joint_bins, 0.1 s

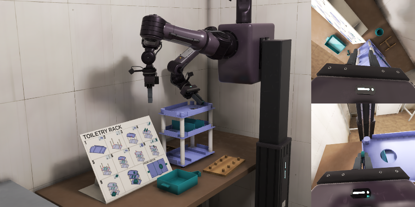R joints 98 9 -131 82 -72 67 154, 327 -70 284, -82 7 -57, 9 100 0, 9. L joints 122 60 -125 119 -77 11 4, 415 271 349, 0 -1 -100, 61 -79 0, 34. Torso joints 872. Base. Camera -673 1607 685, 61 -77 -20, -79 -62 -3

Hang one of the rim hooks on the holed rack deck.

128 128 127 128 128 129 127 50 128 128 128 128 128 128 128 78 128 128 128 128
